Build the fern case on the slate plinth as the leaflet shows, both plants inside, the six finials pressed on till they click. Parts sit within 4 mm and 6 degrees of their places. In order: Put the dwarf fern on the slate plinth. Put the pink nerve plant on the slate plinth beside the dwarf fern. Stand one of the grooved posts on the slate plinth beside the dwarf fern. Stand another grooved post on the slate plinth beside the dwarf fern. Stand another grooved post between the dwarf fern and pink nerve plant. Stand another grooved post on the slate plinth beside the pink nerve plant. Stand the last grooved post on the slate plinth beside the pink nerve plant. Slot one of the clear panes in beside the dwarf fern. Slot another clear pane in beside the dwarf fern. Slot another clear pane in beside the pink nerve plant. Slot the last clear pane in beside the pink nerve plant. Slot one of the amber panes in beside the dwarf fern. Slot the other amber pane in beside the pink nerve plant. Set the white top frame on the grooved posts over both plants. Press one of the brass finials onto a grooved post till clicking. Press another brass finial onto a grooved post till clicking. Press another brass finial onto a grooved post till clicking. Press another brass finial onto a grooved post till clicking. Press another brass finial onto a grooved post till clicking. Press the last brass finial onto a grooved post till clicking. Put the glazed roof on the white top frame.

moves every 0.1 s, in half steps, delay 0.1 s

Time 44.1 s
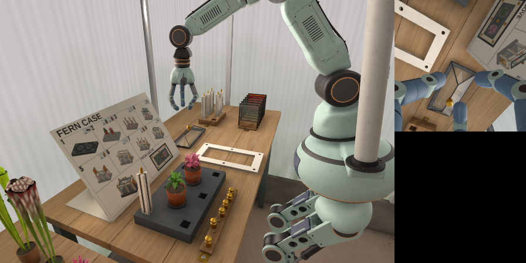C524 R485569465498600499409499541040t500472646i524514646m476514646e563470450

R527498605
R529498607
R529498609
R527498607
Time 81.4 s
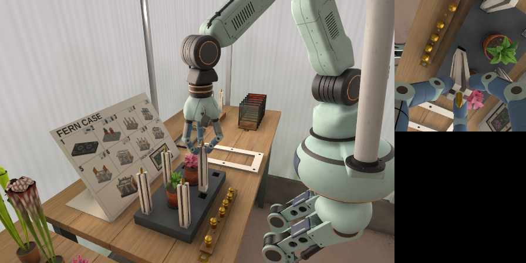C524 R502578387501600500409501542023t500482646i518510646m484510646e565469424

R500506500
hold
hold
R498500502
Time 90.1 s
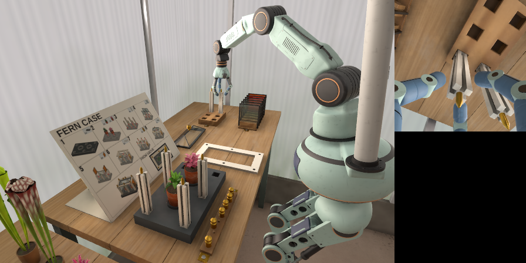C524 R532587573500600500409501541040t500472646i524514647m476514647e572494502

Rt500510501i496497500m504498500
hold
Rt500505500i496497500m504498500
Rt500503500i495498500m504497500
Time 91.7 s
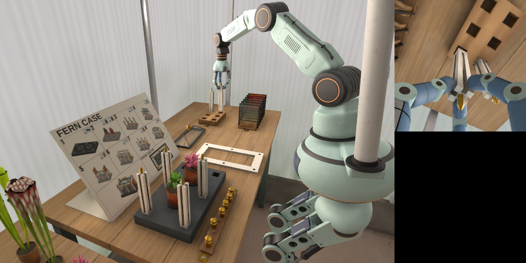C524 R532578573500600500409500541021t500484646i517509646m483509646e573491500

hold
R498482496i493498498
R495464490
R487456461
R478460432
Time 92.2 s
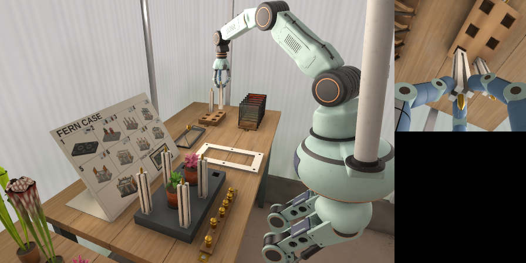C524 R532575572500600500409500541021t500484646i517509646m483509646e573490499

R472474411
R466490401
R466498401
R468498401i493498497m508498497
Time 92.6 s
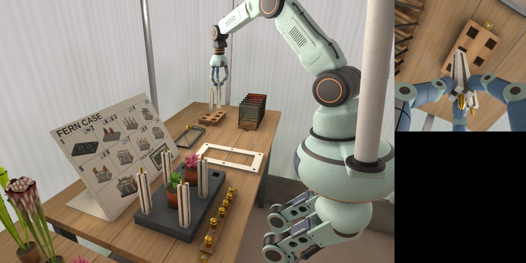C524 R526569554500600500409500541021t500484646i517509646m482509646e573479487

R468498401
R466498401
R466498401500498500500
R467498399
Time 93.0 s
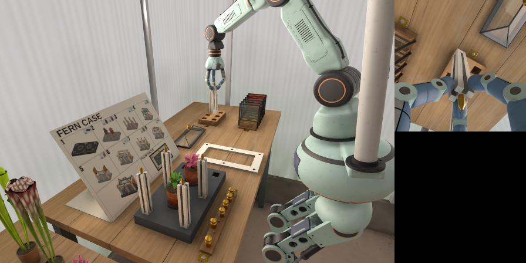C524 R519569532501600500409500541021t500484646i517510646m483510646e574471474

R468496401
R466496401
R466498401498500502500
R467500399
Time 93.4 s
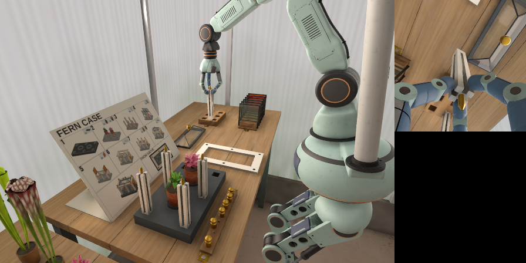C524 R512568510501600501408500540021t500484646i517510646m483510646e575466464

R466498401
R466498401500500500500
R467498399
R467498399
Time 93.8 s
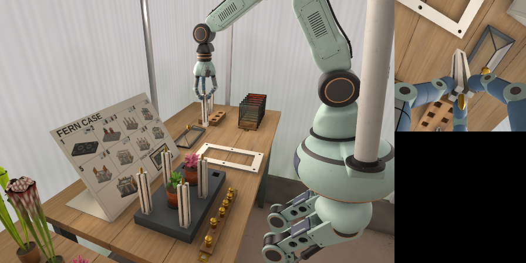C524 R505568488500600501408500540021t500484646i517510646m483510646e575464456

R466498401
R468498403
R467498399
R467498399t500502500i492498497
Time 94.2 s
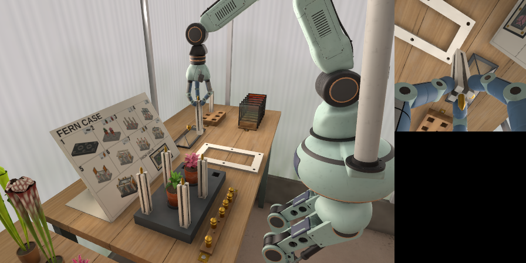C524 R499568466501600502408500540021t500484646i517510646m483510646e574464450

R466498403500498502500
R466498401
R468500401t500503499
R470508407
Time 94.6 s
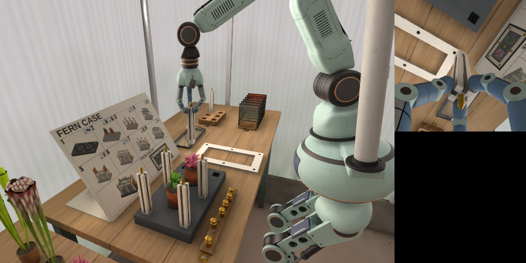C524 R492567443500600502408499539021t500484646i516510646m483510646e570465443

R474532426
R484556450
R492556475
R499540494
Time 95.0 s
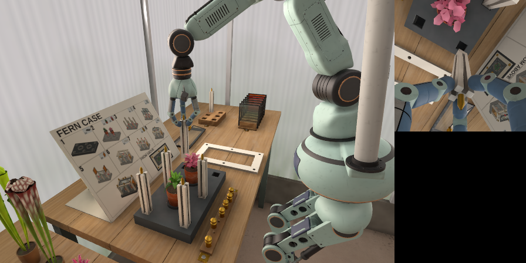C524 R487574427500600502408499539021t500484646i516510646m483510646e562470438

R502522502
hold
hold
Rt500502499
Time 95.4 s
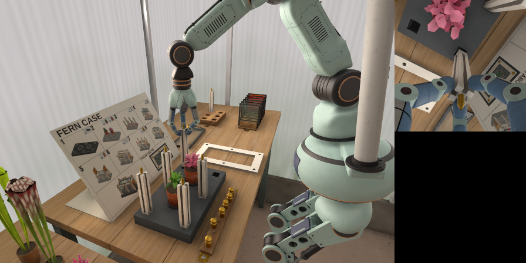C524 R487580426500600502408499539021t500484646i516510646m483510646e560471437

hold
R500502498
R500506496i492499497
R500508496m508498497
R500510498
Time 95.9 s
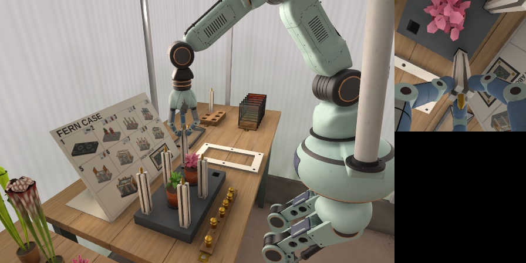C524 R487580426500600502408499539021t500484646i516510646m483510646e560472437

R500514500498500500500
R500518504
R500522504498500500500
R500522502
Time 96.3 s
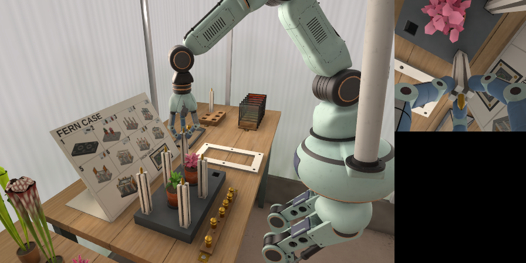C524 R487584426500600501408500539021t500484646i516510646m483510646e558473437

R500514502498500500500
Rm508499497
hold
hold
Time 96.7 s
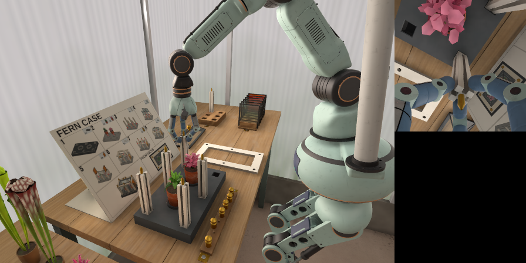C524 R487586426500600500408500539021t500484646i516510646m483510646e557474438

Ri494499498m506499498
Rt500501500i498500499m502499499
Rt500499500i501501500m499500500
Rt500496500i503502500m497502500
Rt500494500i504502500m496503500
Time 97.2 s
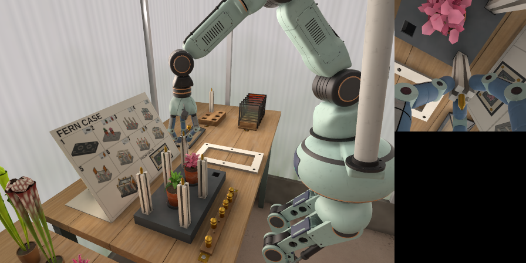C524 R487586426500600500408500539023t500483646i518511646m481510646e557474438

Rt500490500i508504500m492505500
Rt500492500i505502500m496503500
Rm498501500
Rt500498500
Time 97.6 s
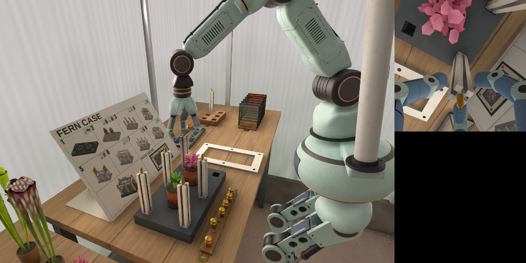C524 R487586426500600500408500539039t500474646i524514646m476514646e557474438

hold
hold
hold
hold
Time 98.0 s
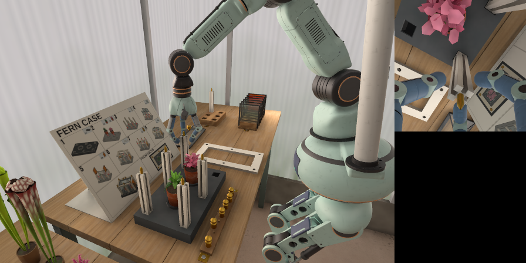C524 R487586426500600500408500539039t500473646i524514646m476514646e557474438

hold
hold
hold
hold
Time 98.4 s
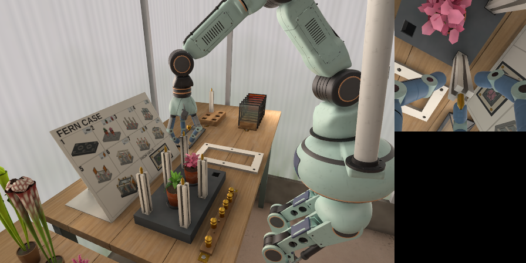C524 R487586426500600500408500539039t500473646i524514646m476514646e557474438

hold
hold
hold
R500482500
